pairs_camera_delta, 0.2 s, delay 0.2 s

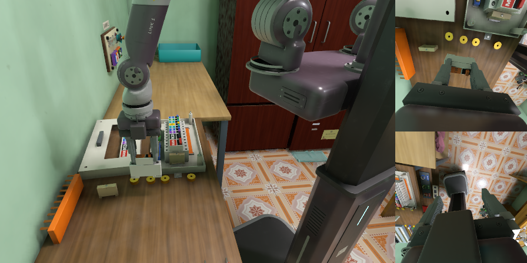R 335 -415 953, -2 86 52, 89 -22 40, 94. L -139 63 604, -1 86 51, 100 -4 8, 44. Base. Camera 502, 2 -86 -52

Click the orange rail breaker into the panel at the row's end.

R: position x=-1 y=+0 z=+0 rotation rx=+0.0 ry=+0.0 rz=+0.1 | L: position x=+11 y=-68 z=+74 rotation rx=+0.3 ry=-0.5 rz=-0.5 grip=-10 | base forward=+0 left=+0 turn_left=+0.0
